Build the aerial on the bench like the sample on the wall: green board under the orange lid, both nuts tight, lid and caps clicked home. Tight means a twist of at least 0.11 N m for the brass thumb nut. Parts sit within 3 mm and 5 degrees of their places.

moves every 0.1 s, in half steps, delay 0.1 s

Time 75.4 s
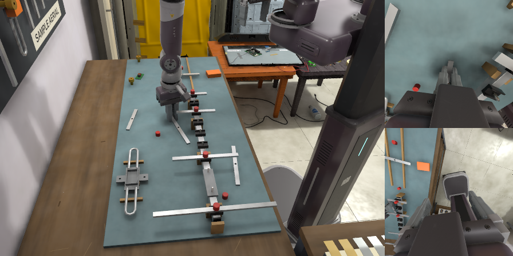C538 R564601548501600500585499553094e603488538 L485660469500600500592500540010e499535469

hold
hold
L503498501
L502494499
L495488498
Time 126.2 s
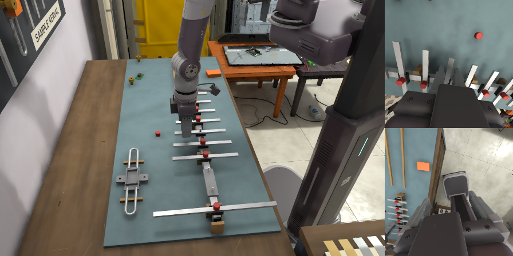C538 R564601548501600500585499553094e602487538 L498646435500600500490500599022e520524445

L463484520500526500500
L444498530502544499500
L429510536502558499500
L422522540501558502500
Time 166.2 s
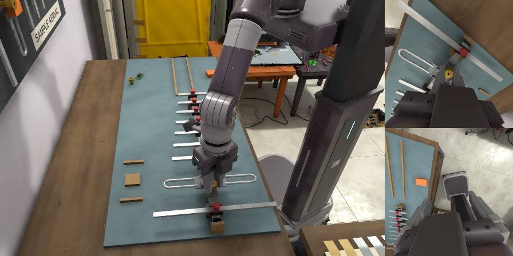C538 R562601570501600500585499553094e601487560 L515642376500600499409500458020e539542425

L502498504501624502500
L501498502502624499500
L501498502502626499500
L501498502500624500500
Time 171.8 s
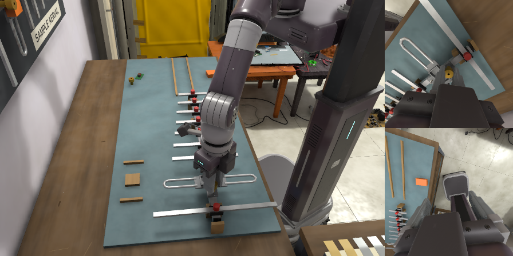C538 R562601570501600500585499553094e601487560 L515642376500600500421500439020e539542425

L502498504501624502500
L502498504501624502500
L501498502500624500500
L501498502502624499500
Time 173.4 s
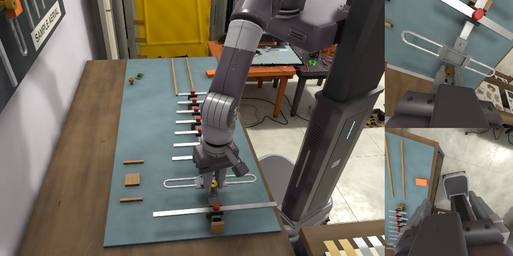C538 R562601570501600500585499553094e601487560 L515642376500600500598500522020e540542425

L501496502500524500509
L501496502500434500500
L502498504500386500500
L501498502500376500500
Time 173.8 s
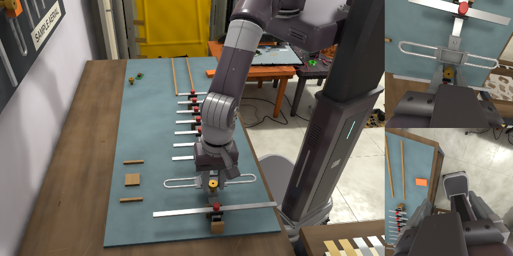C538 R562601570501600500585499553094e601487560 L515642376500600500598500522029e540542425

L501498502499374498500
L501498502499374498500
L502498504499374498500
L502496504500376500500
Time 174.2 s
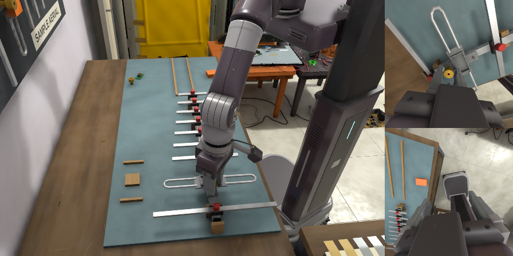C538 R562601570501600500585499553094e601487560 L515642376500600500543500590029e540542425

L501496502500376500500
L501498502499376498500
L501498502499376498500
L501498502500376500500
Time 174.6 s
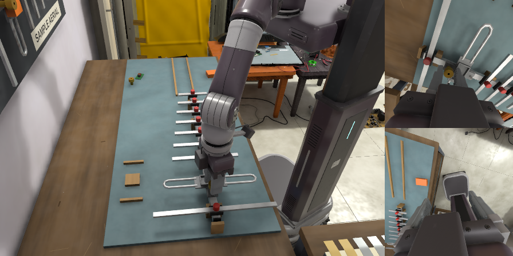C538 R562601570501600500585499553094e601487560 L515642376500600500457500590029e540542425

L501498502500376500500
L501498502499376498500
L501496502499376498500
L501498502500376500500
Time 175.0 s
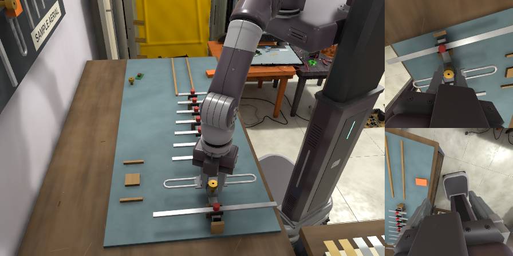C538 R562601570501600500585499553094e601487560 L515642376501600500403501523029e539542425

L502498504498374501500
L502498504497376499500
L501496502499376498500
L501498502500376500500
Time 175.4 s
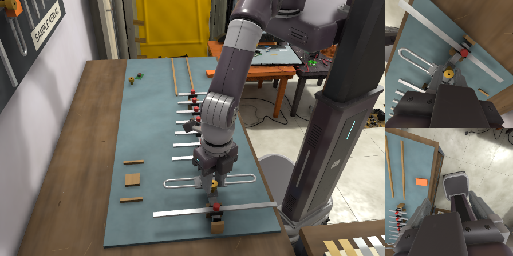C538 R562601570501600500585499553094e601487560 L515642376501600500421500438029e539542425

L501498502500374500500
L501498502499376498500
L501496502499374498500
L502498504497376499500
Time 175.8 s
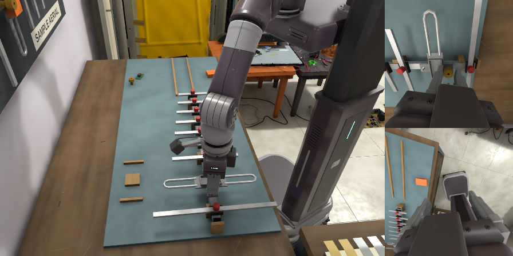C538 R562601570501600500585499553094e601487560 L515642376501600501499501400029e539542425

L502498504497376499500
L501498502500384500500
L501498502500426500500
L501498502500470500500
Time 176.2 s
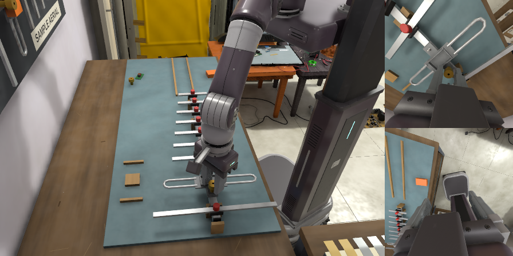C538 R562601570501600500585499553094e601487560 L515642376500600501574501433029e540542425

hold
hold
L501498502498550501471
L501498502498600501500
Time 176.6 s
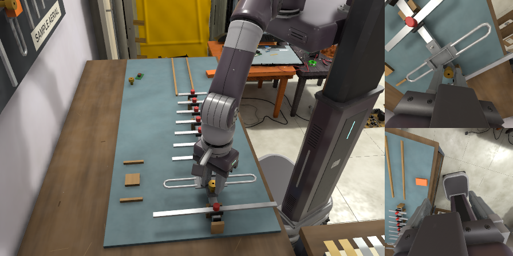C538 R562601570501600500585499553094e601487560 L515642376500600501576500435024e540542425

L501498502500624500500
L501498502500626500500
L501498502501626502500
L501498502501622502500
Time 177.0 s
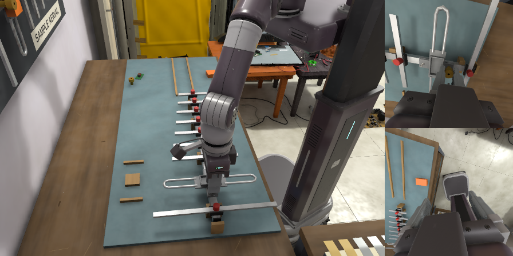C538 R562601570501600500585499553094e601487560 L515642376500600500499500400020e539542425

L501498502501624502500
L501498502503624501500
L501498502503626501500
L502498504501624502500
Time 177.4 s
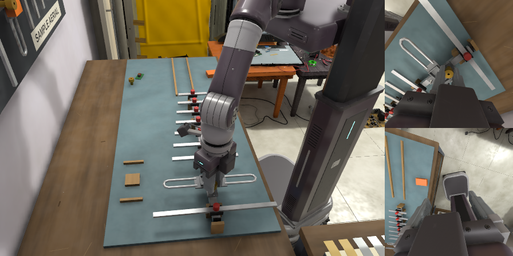C538 R562601570501600500585499553094e601487560 L515642376500600500421500439020e539542425

L502498504501624502500
L501498502502624499500
L501498502502624499500
L501498502501624502500
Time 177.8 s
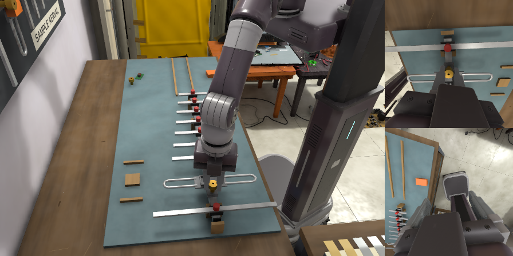C538 R562601570501600500585499553094e601487560 L515642376500600500403500523020e539542425

L502498504501624502500
L501498502500626500500
L501498502502624499500
L501498502503624501500
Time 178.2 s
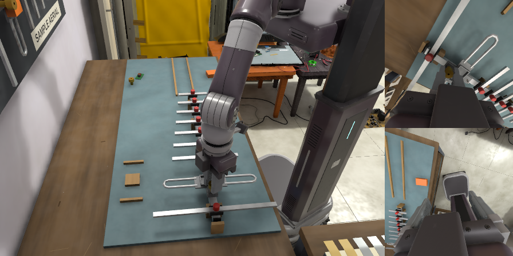C538 R562601570501600500585499553094e601487560 L515642376500600499458501591020e539542425

L502498504501624502500
L502498504501624502500
L501498502501624502500
L501498502500624500500
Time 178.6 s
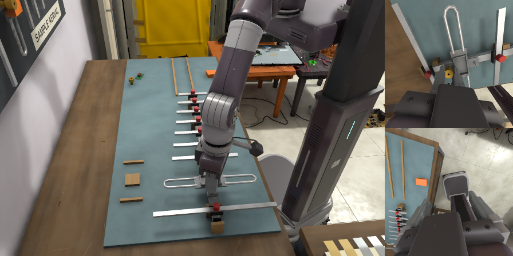C538 R562601570501600500585499553094e601487560 L515642376500600500544500590020e540542425

L501498502500626500500
L501498502501624502500
L501498502501624502500
L501498502501608502510
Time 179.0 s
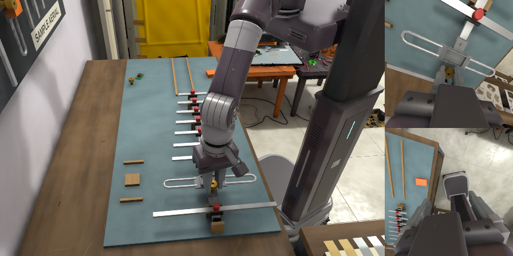C538 R562601570501600500585499553094e601487560 L515642376500600500598500522020e539542425

L501498502500526500509
L501498502500436500500
L502498504500386500500
L504496503500376500500
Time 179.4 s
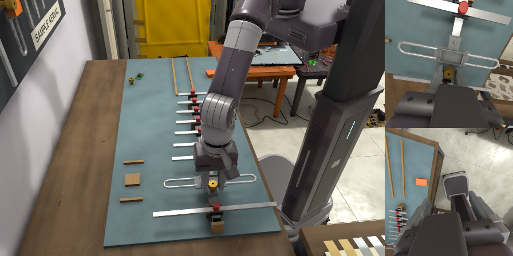C538 R562601570501600500585499553094e601487560 L515642376500600500598500521029e539542425

L501496502500376500500
L501496502500376500500
L501498502499376498500
L501498502499376498500
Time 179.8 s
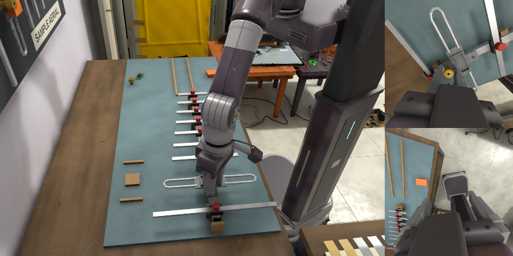C538 R562601570501600500585499553094e601487560 L515642376499600500545500589029e540542425

L501498502500376500500
L501498502500378500500
L501498502500378500500
L502498504499376498500
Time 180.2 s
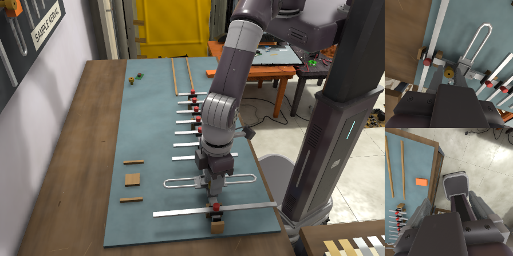C538 R562601570501600500585499553094e601487560 L515642376500600500460500591029e540542425

L502498504499376498500
L501498502500376500500
L501496502500378500500
L501496502500378500500
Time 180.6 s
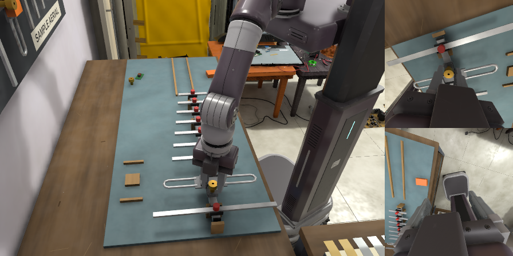C538 R562601570501600500585499553094e601487560 L515642376500600500403500526029e539542425

L501498502499378498500
L501498502499376498500
L502498504500378500500
L502498504498376501500
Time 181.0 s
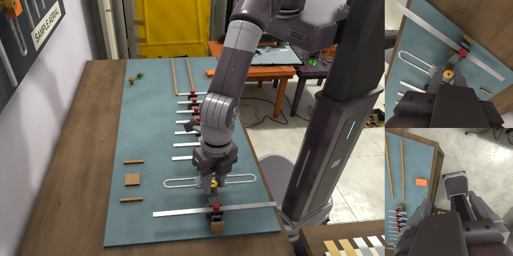C538 R562601570501600500585499553094e601487560 L515642376501600500419501442029e539543425

L502498504497376499500
L501498502499376498500
L501498502500378500500
L501498502500384500500
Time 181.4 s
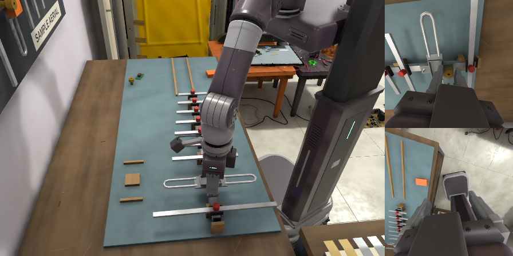C538 R562601570501600500585499553094e601487560 L515642376500600500494500400029e539542425

L501498502499428498500
L501496502499472498500
hold
hold
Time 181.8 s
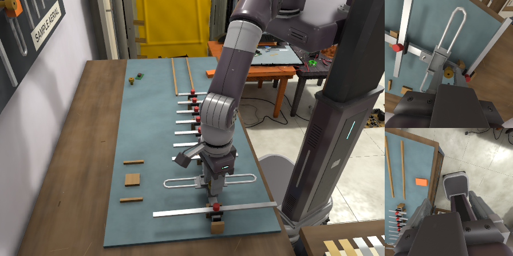C538 R562601570501600500585499553094e601487560 L515642376501600500537500407029e539543425

L501498502499548503471
L501498502501594502500
L501498502500616500500
L501498502500618500500
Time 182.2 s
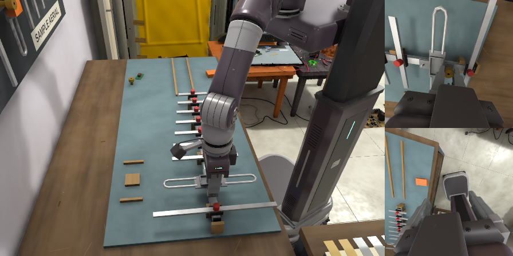C538 R562601570501600500585499553094e601487560 L515642376500600500496500400021e540542425

L501498502501616502500
L501498502501616502500
L501498502501618502500
L501498502503618501500
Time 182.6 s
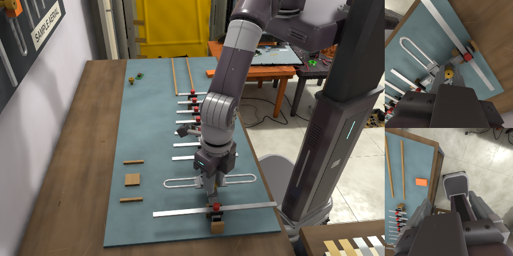C538 R562601570501600500585499553094e601487560 L515642376500600499423500436021e539542425

L501498502502618499500
L502498504500612500500
L502498504500586500500
L501498502500556500500
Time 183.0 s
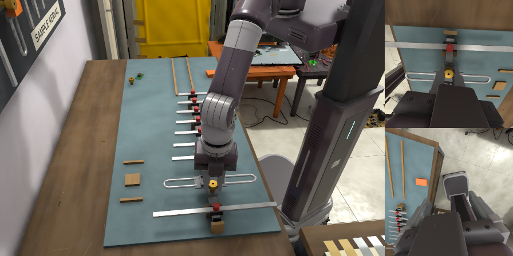C538 R562601570501600500585499553094e601487560 L515642376500600500401500512021e539542425

L501498502500542500500
L501498502500538500500
L501498502500538500500
L501498502500540500500
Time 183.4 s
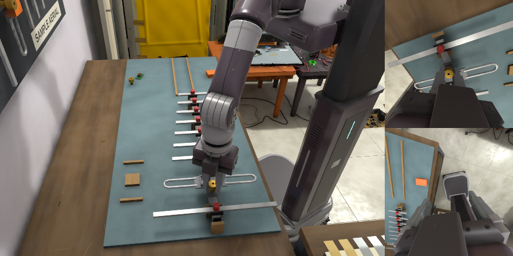C538 R562601570501600500585499553094e601487560 L515642376500600500409500542021e539542425

L501498502501546502500
L501498502501552502500
L501498502500554500500
L501498502500554500500
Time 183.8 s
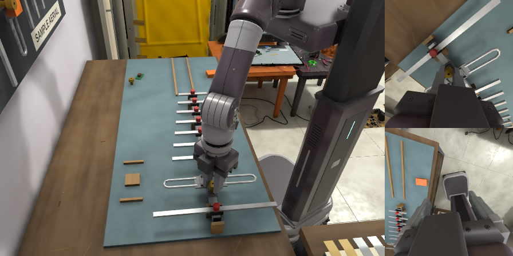C538 R562601570501600500585499553094e601487560 L515642376500600500429500570021e540542425

L501498502500554500500
L501498502501554502500
L501498502501554502500
L501498502500556500500
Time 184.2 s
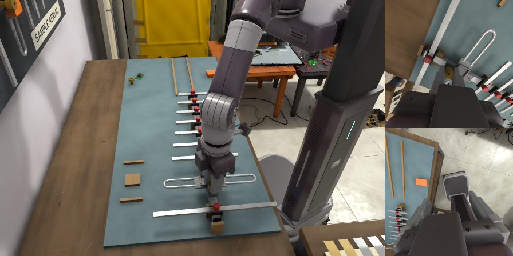C538 R562601570501600500585499553094e601487560 L515642376500600500462500592021e539542425

L501498502500556500500
L501498502500556500500
L501498502501554502500
L501498502501552502500
